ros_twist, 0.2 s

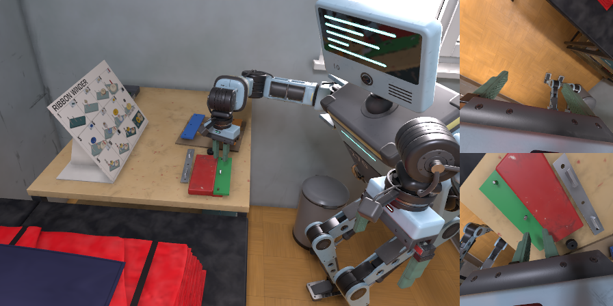R 555 -204 66, 0 0 -100, 71 -71 0, 24. L 443 402 256, 0 0 -100, 0 -100 0, 110. Base. Camera 819 681 698, -26 -79 -56, -96 29 4

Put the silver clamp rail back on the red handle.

right_twist: {linear: {x: 0.033, y: -0.050, z: 0.019}, angular: {x: 0.00, y: 0.01, z: -1.24}}
right_gripper: {position: 0.024}
left_twist: {linear: {x: 0.000, y: 0.000, z: 0.000}, angular: {x: 0.00, y: 0.00, z: 0.00}}
left_gripper: {position: 0.110}
cmd_vel: {linear: {x: 0.000, y: 0.000}, angular: {z: 0.00}}
